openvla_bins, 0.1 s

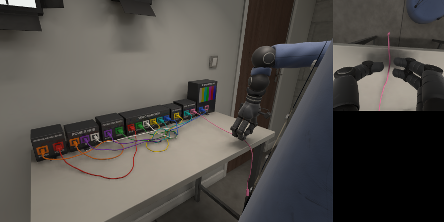R 361 120 844, -6 91 41, -82 19 -55, 20, tips 0 -22 158, 15 21 160, -15 21 160. Base. Camera 423, 0 -95 -33

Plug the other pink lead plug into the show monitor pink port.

128 135 130 128 128 128 34 128 128 128 128 128 128 128 128 128 128 128 128
